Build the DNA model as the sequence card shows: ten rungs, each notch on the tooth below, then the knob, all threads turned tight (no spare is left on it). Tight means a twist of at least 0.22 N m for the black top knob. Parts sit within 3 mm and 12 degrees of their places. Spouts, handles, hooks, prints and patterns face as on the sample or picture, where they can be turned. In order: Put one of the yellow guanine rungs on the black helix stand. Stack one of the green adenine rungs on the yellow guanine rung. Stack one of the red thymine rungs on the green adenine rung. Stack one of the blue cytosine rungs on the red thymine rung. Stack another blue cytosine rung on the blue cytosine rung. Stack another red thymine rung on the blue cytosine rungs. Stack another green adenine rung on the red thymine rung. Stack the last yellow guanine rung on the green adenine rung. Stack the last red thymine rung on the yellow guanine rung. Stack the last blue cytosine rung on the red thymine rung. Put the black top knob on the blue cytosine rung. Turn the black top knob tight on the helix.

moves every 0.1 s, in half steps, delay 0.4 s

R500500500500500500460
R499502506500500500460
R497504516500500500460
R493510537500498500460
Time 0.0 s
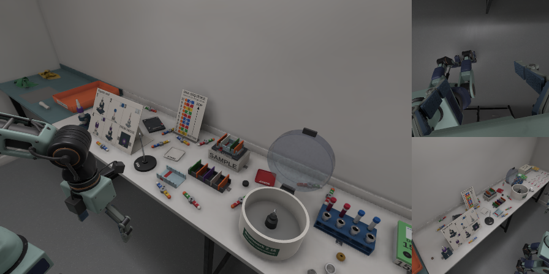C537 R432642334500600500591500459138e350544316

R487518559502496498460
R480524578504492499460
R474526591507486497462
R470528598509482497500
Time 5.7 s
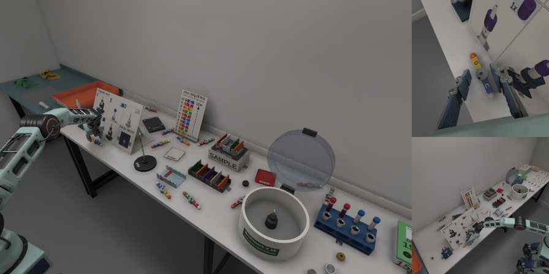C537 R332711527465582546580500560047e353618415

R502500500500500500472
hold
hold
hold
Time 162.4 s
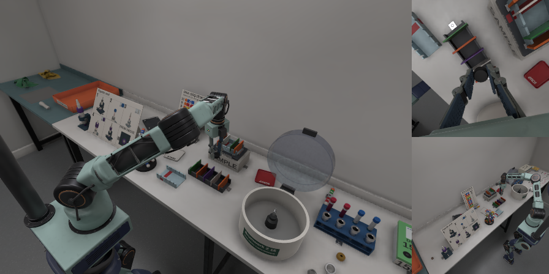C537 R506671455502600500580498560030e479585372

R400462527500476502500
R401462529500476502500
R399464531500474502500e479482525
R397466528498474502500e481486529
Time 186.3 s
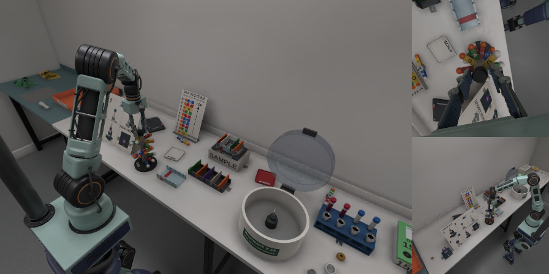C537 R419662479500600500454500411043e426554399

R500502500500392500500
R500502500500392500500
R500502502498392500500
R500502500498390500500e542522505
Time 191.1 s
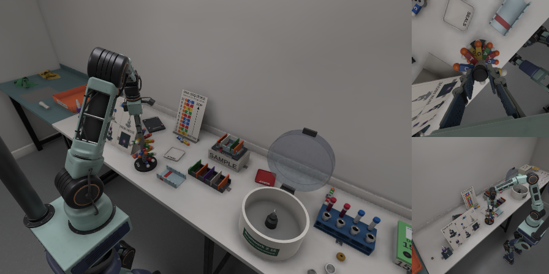C537 R418663479500600501515501401030e431556400

R505522495498538500500
R505522495498538500500
R505522493498538500500
R505522493498538500500
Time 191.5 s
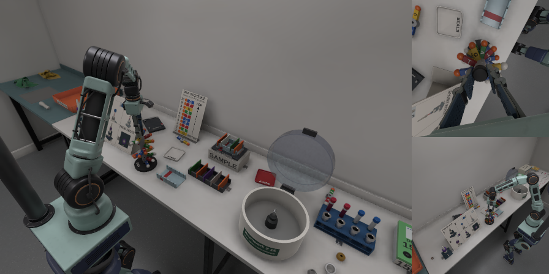C537 R418663479500600501491501400030e429555400

R505522493498540500500
R505522493498538500500
R505522493498534500500e503504505
R505522493498526500500
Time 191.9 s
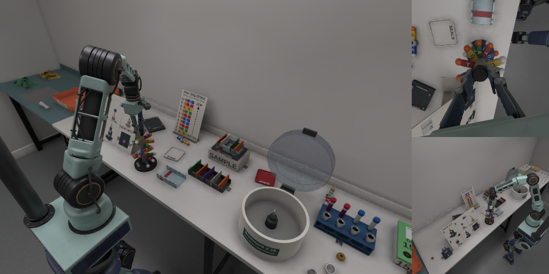C537 R418663479500600501461501408030e426555400

R505522493498516500500
hold
hold
R505512493
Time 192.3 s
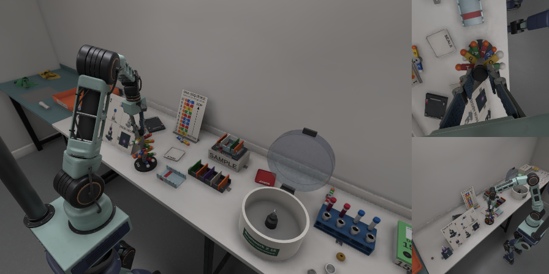C537 R418663480500600501444501417030e426554400

R505504493498502500517
R505502493
hold
R500500500
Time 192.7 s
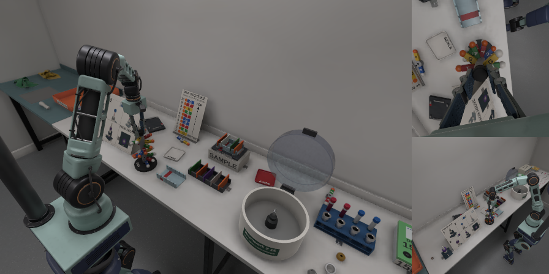C537 R418663479500600501442501418030e425554400

hold
hold
hold
R500488500
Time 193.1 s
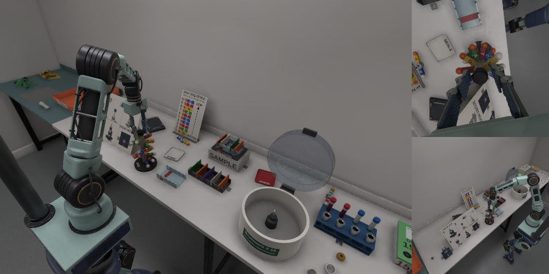C537 R419663479500600500441500419047e425554400

R500474500
R500456498
R499444496
R497440481
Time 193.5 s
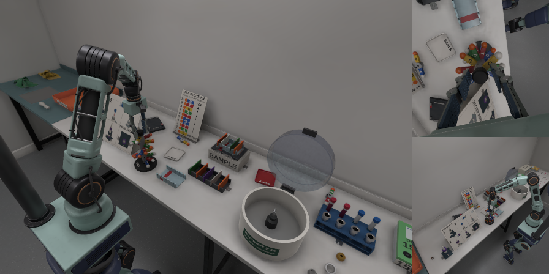C537 R419661479500600500441500419047e425554400

R495440462
R493450438
R489460423
R490468421
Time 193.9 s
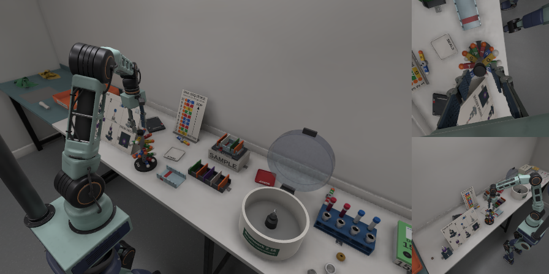C537 R419651477500600500442501419047e422551394

R490472429
R493480446
R496488467
R499496486
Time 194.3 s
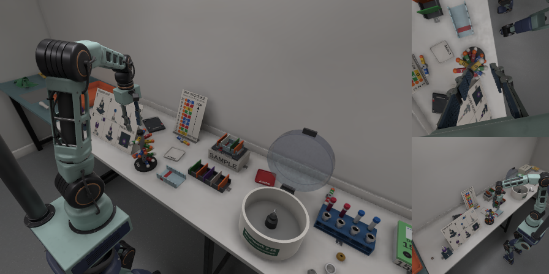C537 R417641462501600501442501419047e411545378

hold
hold
hold
hold
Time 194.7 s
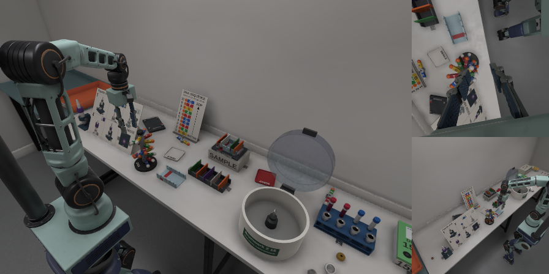C537 R415638454500600501442501419047e403544370

hold
hold
hold
hold
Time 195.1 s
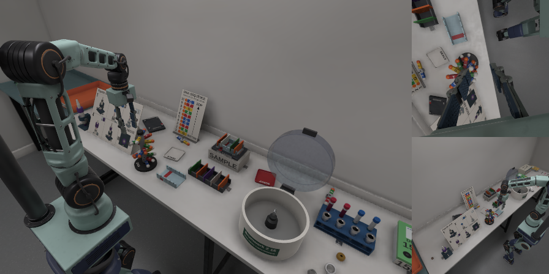C537 R416638454500600500442500419047e404544370

hold
hold
hold
hold
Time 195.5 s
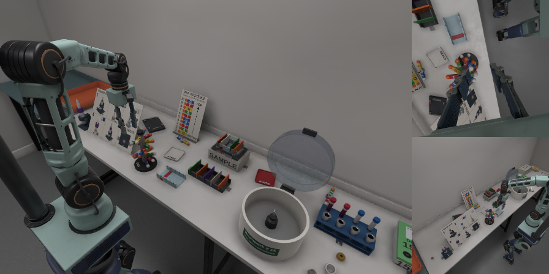C537 R416638454500600500442500419047e404544370

hold
hold
hold
hold
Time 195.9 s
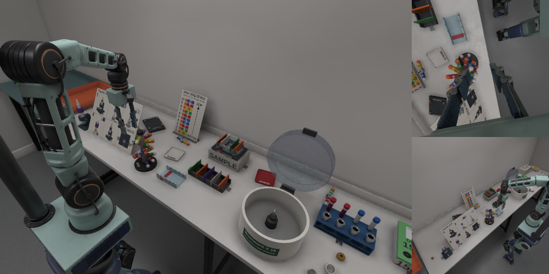C537 R416638454500600500442500419047e404544370

done
